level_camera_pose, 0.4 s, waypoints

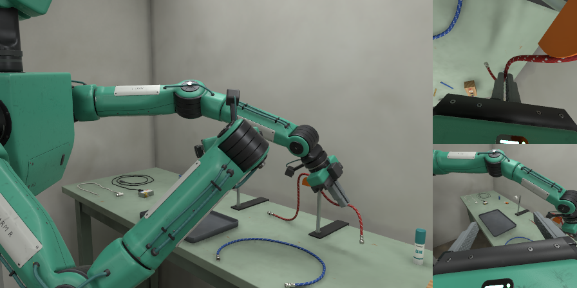R 18 163 879, -12 16 98, 96 -21 16, 110. L 355 365 1077, 57 82 -4, 58 -36 73, 5. Camera 522, 0 18 98, 100 0 0
R505541470488516598596479516110 L589591519557582496558464573005

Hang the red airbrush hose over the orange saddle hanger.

R504541470 L588606519566574509549448570000
